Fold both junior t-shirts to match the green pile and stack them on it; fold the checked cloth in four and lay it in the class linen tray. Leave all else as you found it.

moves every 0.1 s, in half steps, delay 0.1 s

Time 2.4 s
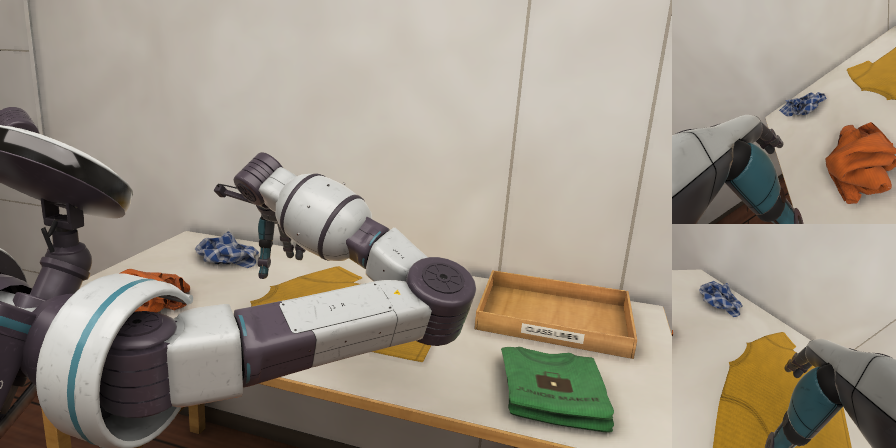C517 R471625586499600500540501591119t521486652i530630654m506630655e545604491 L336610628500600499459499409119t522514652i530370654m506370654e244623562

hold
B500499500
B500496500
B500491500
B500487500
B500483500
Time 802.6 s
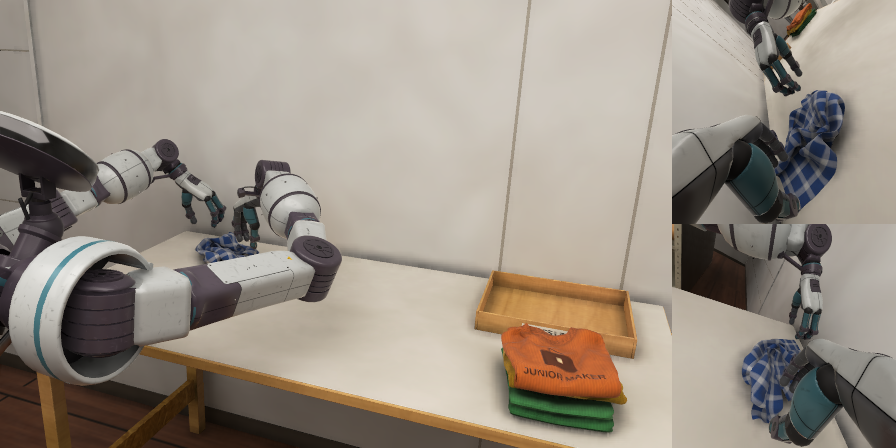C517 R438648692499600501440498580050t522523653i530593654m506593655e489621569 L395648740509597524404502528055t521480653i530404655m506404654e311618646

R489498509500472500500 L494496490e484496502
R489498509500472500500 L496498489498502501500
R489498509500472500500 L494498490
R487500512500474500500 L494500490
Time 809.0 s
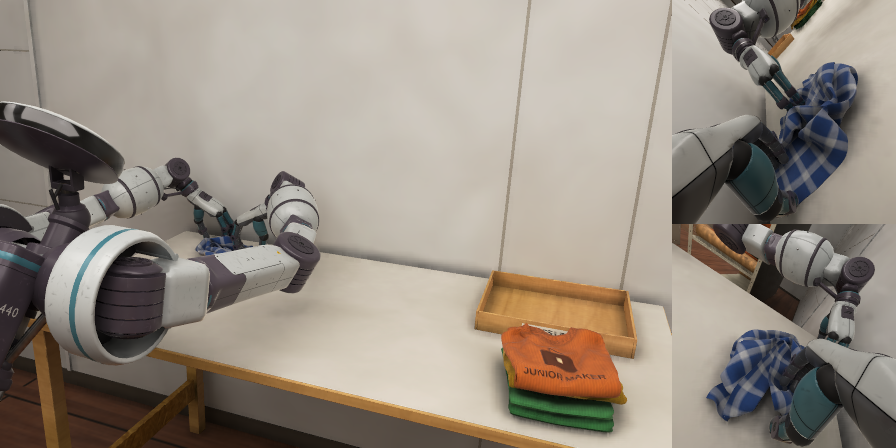C517 R436665714496600502409496541050t521523653i530593654m506594654e477629598 L402665750510597521403504526045t521475653i530409655m506409654e310630660

Lt501501501
Rt500501500 L496508500498500501500
R499508503 L492508497494500502500
L487508494492502501500
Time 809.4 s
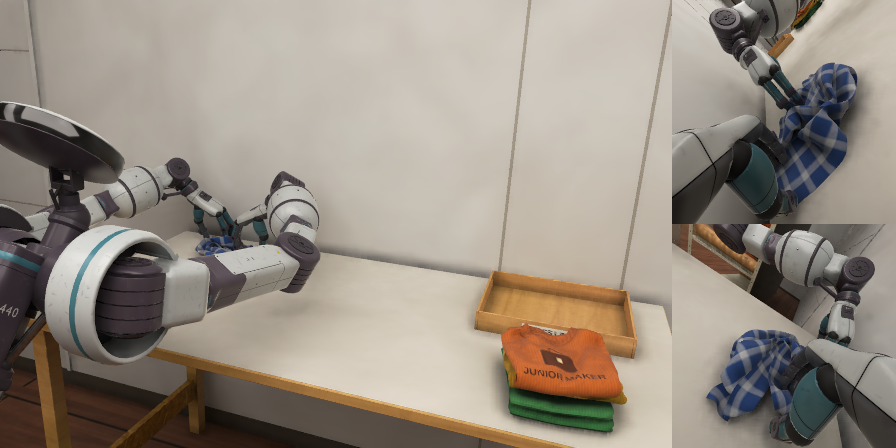C517 R436665714496600502409496541050t521523653i530593654m506594655e477629598 L401665749509598520403504526044t520474653i530409655m506409654e310630660

L486510493490502502500t503503500
L484510493490502502500
L484510491490502502500t504504500
R501506502 L484512491488500503500
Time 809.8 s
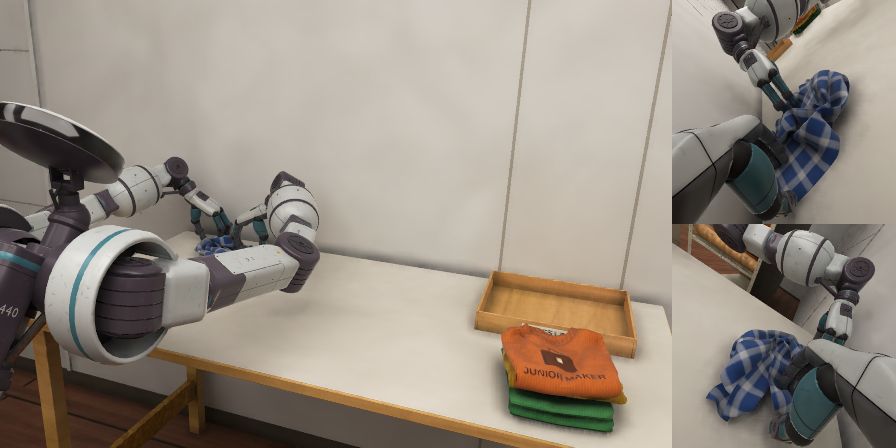C517 R436665714496600502409496541050t521522653i530593654m506594655e477629598 L398665747508599514404504527044t520474653i530409655m506409654e311629660

L484512491488500503500
R501508502 L484512491488502503500t505504501
L482510492488502503500
L484510491488500503500t505505501
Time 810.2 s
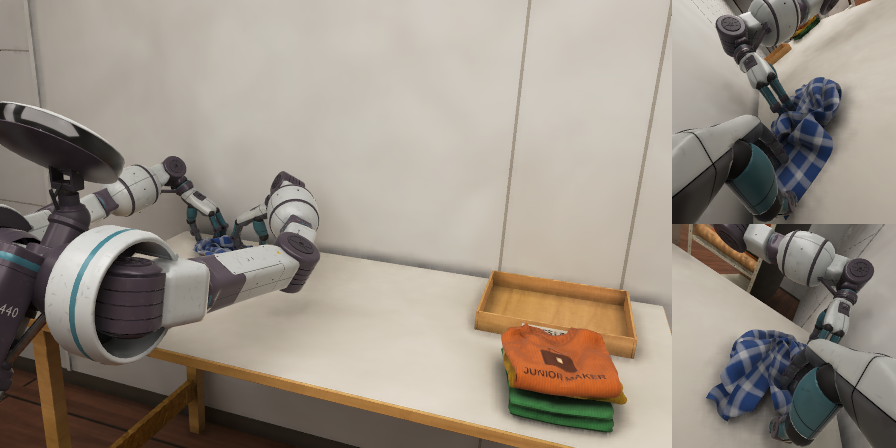C517 R437665714496600502409496541050t521523653i530593654m506594655e477629598 L395665745506600507404504528045t520474653i530409655m506409654e311628660

L484512493489500500500t505505501
L487510494492500501500
L488510496492500501500
hold
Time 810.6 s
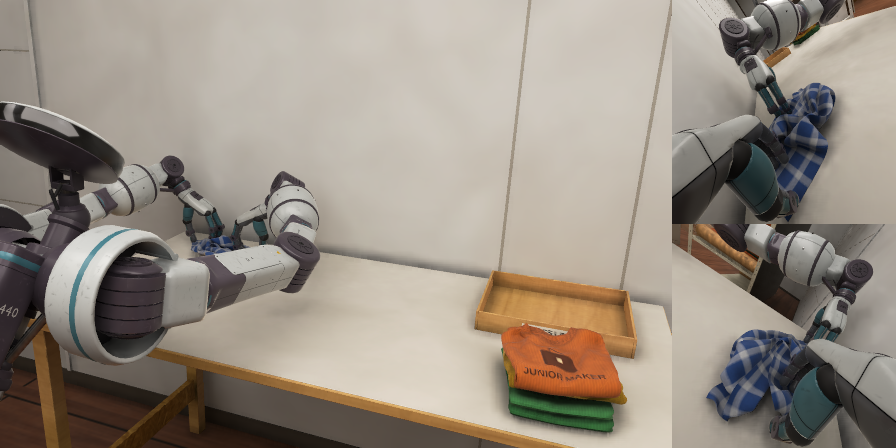C517 R437665714496600502409496541050t521523653i530593654m506594655e477629598 L392665743504600501404504528046t523476653i530409655m506409654e311628660

hold
hold
L500508500t502503501
hold
Lt501503501
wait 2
Lt500502500
R499510503500500500500 L498510501500500500500
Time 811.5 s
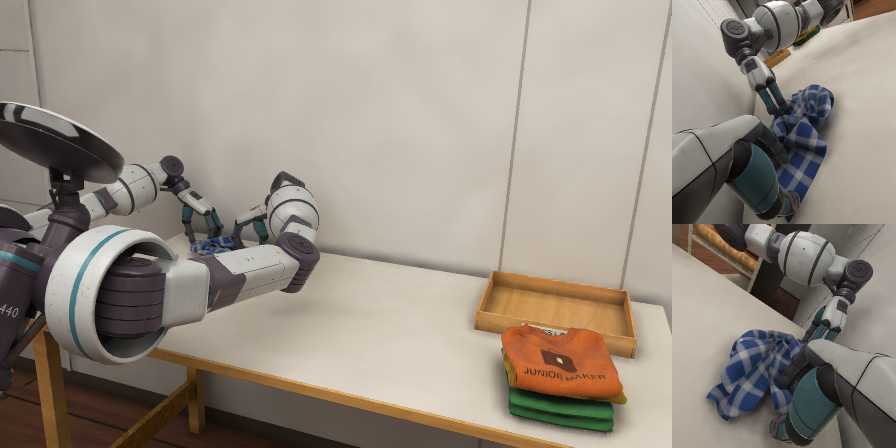C517 R437665714496600502409496541050t521523653i530593654m506594655e477629598 L392665742504600499404504528047t523476654i530409655m506409654e312628660

R499510503499500498500 L498512501501500502500
R499512503 L501512502
R499510503497500499500 L501510502498500501500
Lt500503500
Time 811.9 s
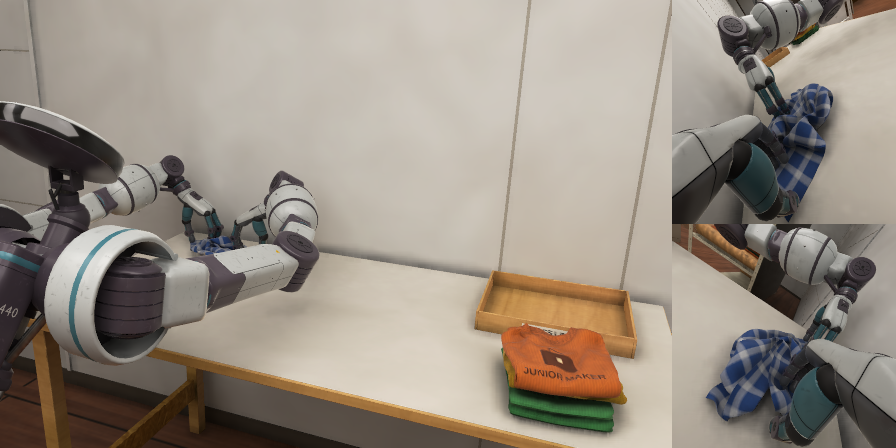C517 R436665714498600501409498541050t521523653i530593654m506594655e476628598 L391665742503600500404503528046t522475653i530409655m506409654e312628660

R499512503m500499499 L501512502
hold
Lt499502501
hold
R501512502501500502500m500500501
hold
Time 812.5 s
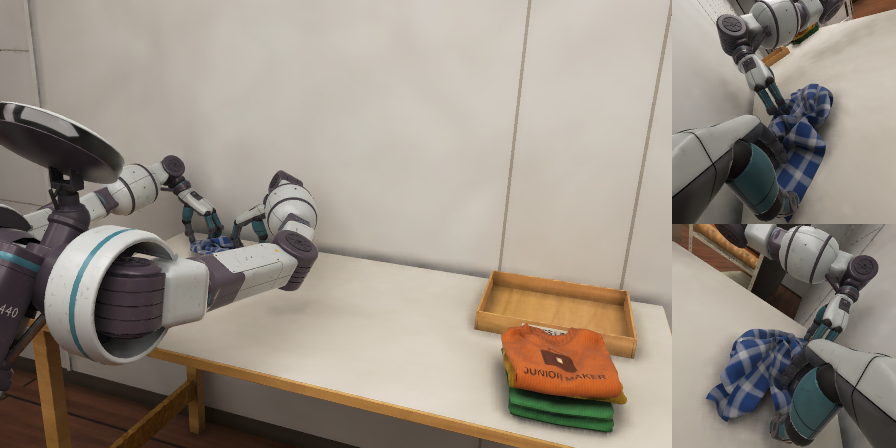C517 R436665714499600500409499541050t521523653i530593654m506593654e476628599 L391665742502600499404502528046t522476654i530409655m506409654e312627660

hold
hold
Rt500504500i500497500m500497500 Lt500496500i500503500m500503500
R499512503t500507500i500494500m500493500 Lt500492499i500507500m500506500
Rt500510500i500491500m500490500 Lt500489499i500510500m500509500
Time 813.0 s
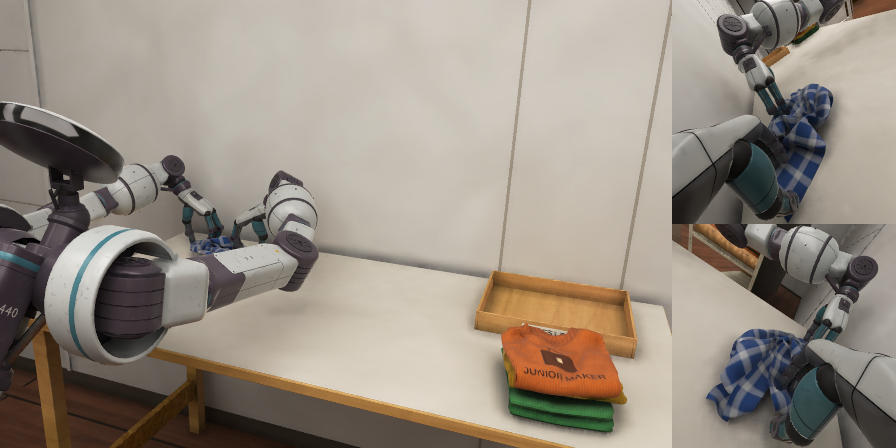C517 R436665714499600501409498541049t521523653i530593654m506593654e476628598 L391665742502600499404502528045t522475654i530410655m506409654e312627660

R497512503t500508500m500494500 Lt500488499i500507500m500511500
R495512504t501507499i500498500m500499500 Lt500493499i500502499m500501500
R495512504t501514497i500494499m500497499 Lt501487497i500506498m500502499
R495512504501500504500t502522495i499490497m500495498 L503512503499500496500t502480495i500511497m500503498
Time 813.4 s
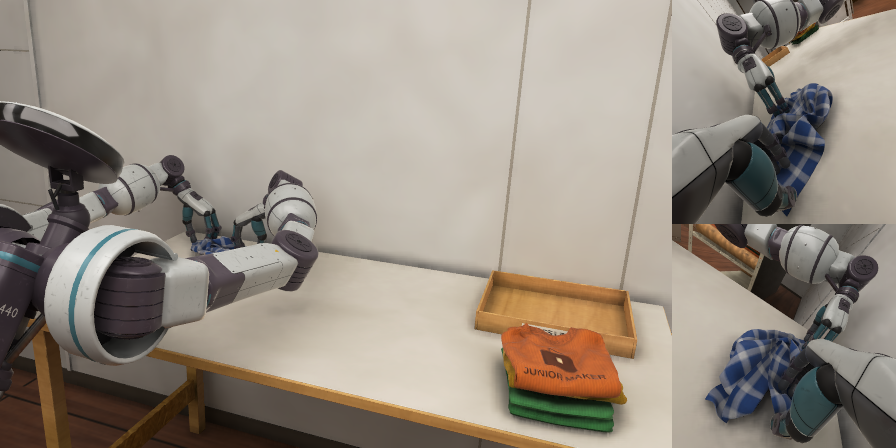C517 R436665714499600501409499541037t521527654i530585654m506584654e476628599 L391665742502600499404502528028t521468653i530419654m506419654e312627660

Rt502520495i499489497m500494498 Lt502480495i500512497m500506498
R497510503t501513497i500492498m500495499
Rt501506499i500495500m500496500 Lt500494498i500504499m500503499
R499508503t500504500i500497500m500497501 L500504500m500502500
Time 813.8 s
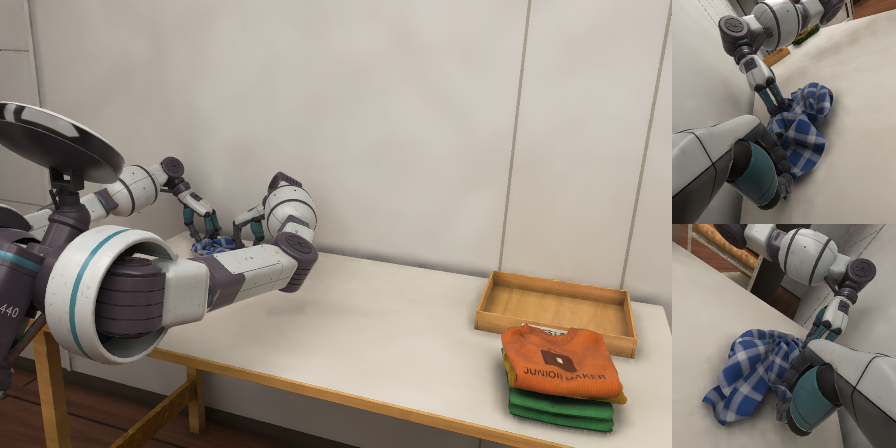C517 R435666715497600502409497541007t523548649i529574651m506578652e476629598 L391666742503600499404503528002t523449649i530430651m506423652e312628660

Rt500502500m500497501 L500506500t500497500i500503500
R502510499t499498501i500500501 L500508500t500499501i500502500m500501501
Rt499496502i500501501 Lt500501501i500501501
R503510501t499494503i500503502m500501502 Lt500504502i500500501
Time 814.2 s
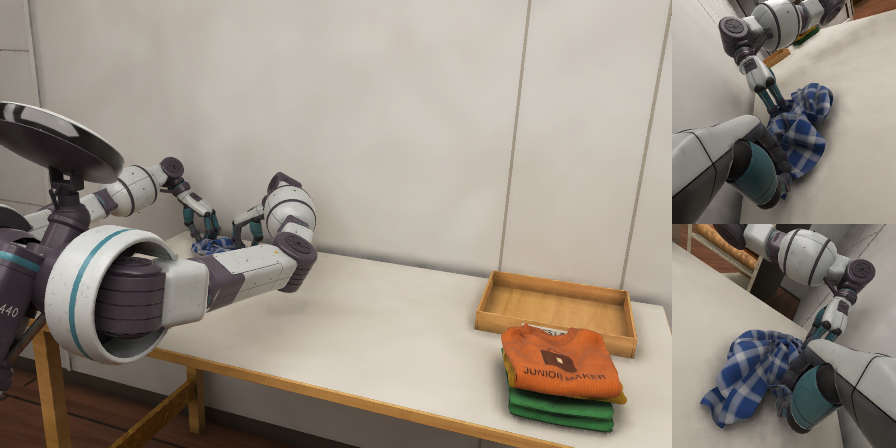C517 R434666715497600502409497541003t523550649i529572652m506575652e475629598 L391666742504600499404504528001t523449649i530430652m506425652e312628660

R501510502498500501500t499494502 Lt500505502i500499501m500500501
R503512501t499494502m500500501 Lt500506502i500497501
Rt499494502m500500501 Lt499507502
Lt499508503i500497502m500499501
Rt499494502i500502501 Li500497502
